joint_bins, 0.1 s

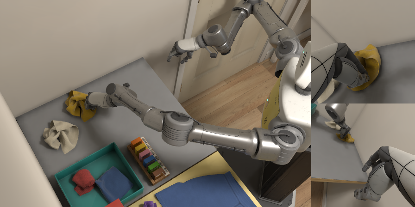R joints 50 73 -59 142 25 -64 74, 572 -184 117, 29 11 -95, 90 31 31, 34, tips 13 16 134, 16 85 136, 7 47 81, -11 43 71. L joints 93 31 -106 51 -122 36 -104, 890 121 21, 31 3 -95, -95 -9 -31, 0, tips 17 -44 134, 18 -57 136, 7 -47 73, -11 -44 65. Torso joints 578. Base. Camera 452 919 1504, 9 -52 -85, -96 -26 6

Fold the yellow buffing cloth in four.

128 128 128 128 128 128 128 84 128 128 128 128 128 128 128 128 128 128 128 128 128 128 128 127 128 128 128 0 128 128 128 128 128 128 128 128 128 128 128 128 128 128 128 128
